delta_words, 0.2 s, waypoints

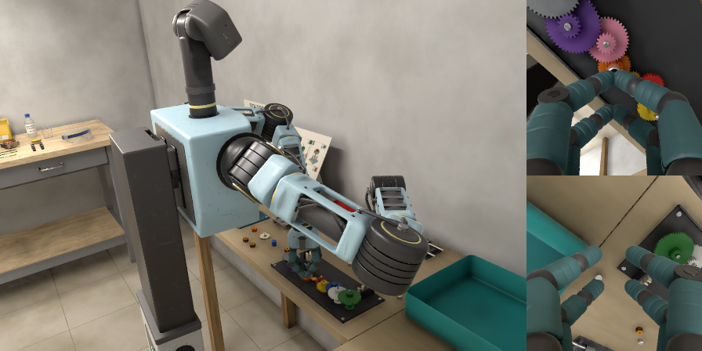R 237 615 872, 0 100 0, -95 0 31, 20, tips 19 -19 131, 19 18 131, -19 18 131, -19 -18 131. L 60 680 1025, 1 100 2, 99 -1 -14, 0, tips 19 6 131, 19 -6 131, -19 -6 130, -19 4 130. Base. Camera 727, -3 36 93, 100 8 0

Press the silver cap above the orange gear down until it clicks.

R right 1 tipaway 0 close 1t500500500i500500500m500500500r500500500 L down 4 away 1 tipnear 1t500479486i500532476m500530477r500471477
